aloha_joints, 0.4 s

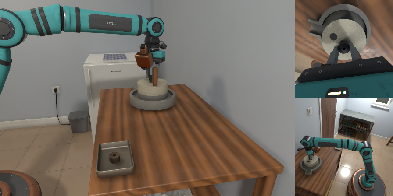R joints -4 23 73 0 84 143, 883 53 937, 0 0 -100, 66 -75 0, 34. Camera 537 -803 1185, 32 87 -37, 94 -35 -1
[-0.065, 0.394, 1.270, -0.001, 1.473, 2.487, 0.31]

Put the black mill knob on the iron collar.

[-0.064, 0.395, 1.271, -0.001, 1.473, 2.958, 0.00]
